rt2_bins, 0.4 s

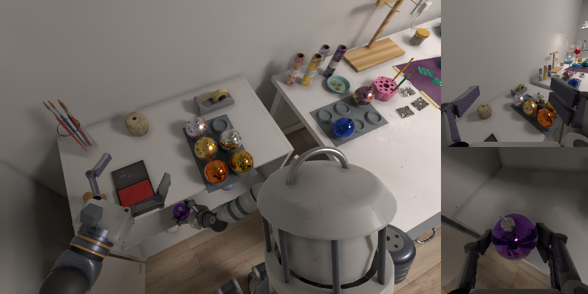R 434 143 72, 57 47 -68, 47 -86 -19, 78. L 400 182 660, 72 -69 -7, -70 -71 -10, 120. Camera 151 129 1123, 42 -23 -88, -43 -90 3

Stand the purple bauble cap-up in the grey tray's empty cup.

0 93 135 177 144 137 125 92 128 128 128 128 128 128 0
